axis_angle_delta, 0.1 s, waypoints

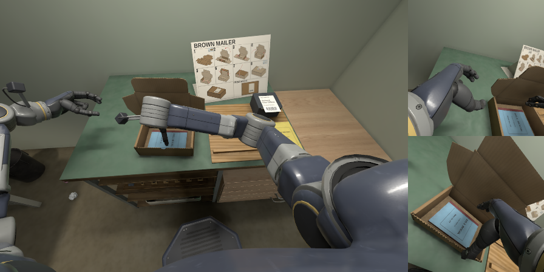R 499 32 946, 1 0 -100, 99 -13 1, 96, tips 16 -21 118, 21 110 122, 4 115 120, -13 115 116, -28 110 99. L 621 276 1012, 2 -82 -57, -100 -3 0, 58, tips 15 -10 124, 24 -83 125, 6 -83 125, -10 -40 66, -22 -39 60. Base. Head -14 54. Camera 105 -15 1418, 56 -15 -81, -25 -97 0

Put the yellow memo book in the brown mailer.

right position: -4.1 -6.0 0.4; rotation: 0.01 0.02 1.00 17.7; thumb: 0.0 0.0 0.0; index: 0.1 0.5 -0.3; middle: 0.0 0.0 0.0; ring: 0.0 0.0 0.0; little: -0.1 0.3 -0.2
left position: 0.0 -0.1 0.0; rotation: 0.96 -0.14 -0.24 0.3; gripper: 5.7; thumb: 0.0 0.0 0.0; index: -0.1 0.1 0.0; middle: 0.0 0.0 0.0; ring: 0.0 0.0 -0.1; little: 0.0 0.0 0.0
base: 0.0 0.0 0.0
head: 0.1 0.0
